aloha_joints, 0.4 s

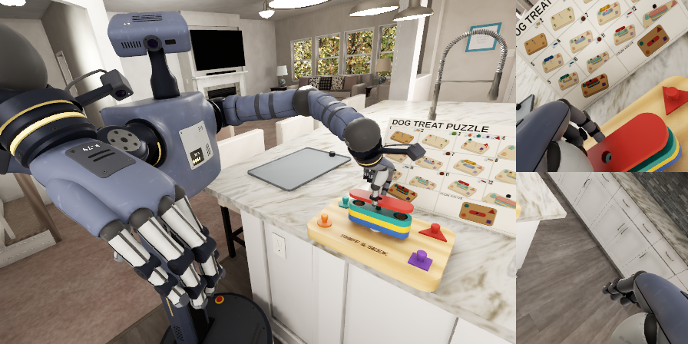R joints 45 124 -29 122 113 -58 14, 366 -440 1233, 0 0 -100, 100 0 0, 96, tips 15 -12 123, 21 106 124, 4 106 125, -13 107 122, -28 104 102. L joints 95 5 -100 68 69 -105 125, 618 56 1055, 0 0 -100, -43 -90 0, 25, tips 15 -19 124, 15 -75 125, 6 -45 63, -11 -43 56, -22 -42 51. Torso joints 756. Base. Camera 540 -584 1409, -35 85 -40, 94 34 -9
[1.666, 0.084, -1.747, 1.193, 1.200, -1.837, 2.182, 0.26, 0.015, -0.019, 0.124, 0.015, -0.075, 0.125, 0.006, -0.045, 0.063, -0.011, -0.043, 0.056, -0.022, -0.042, 0.051, 0.786, 2.169, -0.501, 2.132, 1.967, -1.017, 0.251, 1.00, 0.015, -0.012, 0.123, 0.021, 0.106, 0.124, 0.004, 0.106, 0.125, -0.013, 0.107, 0.122, -0.028, 0.104, 0.102, 0.756, 0.000, 0.000, 0.000]

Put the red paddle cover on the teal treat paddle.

[1.631, 0.080, -1.758, 1.185, 1.179, -1.818, 2.198, 0.10, 0.015, -0.034, 0.122, 0.016, -0.060, 0.122, 0.006, -0.045, 0.063, -0.011, -0.044, 0.055, -0.021, -0.041, 0.051, 0.786, 2.168, -0.501, 2.133, 1.967, -1.017, 0.251, 1.00, 0.015, -0.012, 0.123, 0.021, 0.106, 0.124, 0.004, 0.106, 0.125, -0.013, 0.107, 0.122, -0.028, 0.104, 0.102, 0.756, 0.000, 0.000, 0.000]
